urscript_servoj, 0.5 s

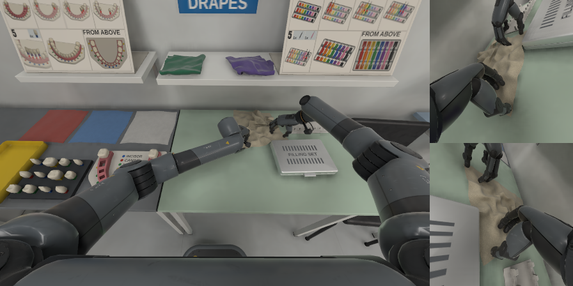R joints 51 47 -52 47 107 -54 -70, 680 -338 797, 7 -3 -100, 52 86 1, 46, tips 17 15 123, 26 78 124, 6 78 125, -13 40 67. L joints 48 9 -64 67 27 -49 35, 608 -129 796, 0 -2 -100, -81 58 -1, 45, tips 17 -16 124, 26 -78 125, 6 -78 125, -13 -40 67. Torso joints 673. Base. Head 0 52. Camera 123 1 1421, 62 0 -79, 0 -100 0
servoj([0.8898, 0.8156, -0.9096, 0.8173, 1.8632, -0.9342, -1.2183]) # right
rq_move(132) # right
set_thumb([0.017, 0.015, 0.123]) # right
set_index([0.026, 0.078, 0.124]) # right
set_middle([0.006, 0.078, 0.125]) # right
set_ring([-0.013, 0.040, 0.067]) # right
servoj([0.8402, 0.1551, -1.1101, 1.1781, 0.4703, -0.8625, 0.6135]) # left
rq_move(135) # left
set_thumb([0.017, -0.016, 0.124]) # left
set_index([0.026, -0.078, 0.125]) # left
set_middle([0.006, -0.078, 0.125]) # left
set_ring([-0.013, -0.040, 0.067]) # left
set_torso([0.673])
set_base([0.000, 0.000, 0.0000])
set_head([0.0010, 0.9088])

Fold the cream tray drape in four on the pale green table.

servoj([0.8885, 0.8228, -0.9048, 0.8159, 1.8640, -0.9470, -1.2218]) # right
rq_move(131) # right
set_thumb([0.016, 0.015, 0.124]) # right
set_index([0.027, 0.078, 0.124]) # right
servoj([0.8352, 0.1535, -1.1134, 1.1695, 0.4650, -0.8515, 0.6152]) # left
rq_move(132) # left
